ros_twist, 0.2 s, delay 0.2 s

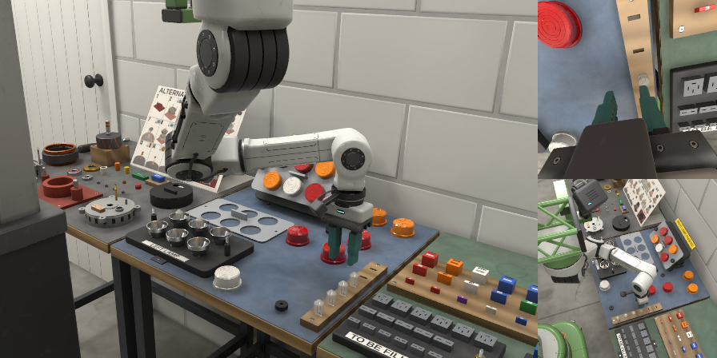R 615 -32 81, 0 0 -100, 1 -100 0, 34. Base. Camera -262 -526 613, 73 58 -35, 63 -78 2

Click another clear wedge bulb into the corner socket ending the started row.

twist: {linear: {x: -0.001, y: -0.016, z: 0.001}, angular: {x: 0.00, y: 0.00, z: 0.00}}
gripper: {position: 0.034}
cmd_vel: {linear: {x: 0.000, y: 0.000}, angular: {z: 0.00}}
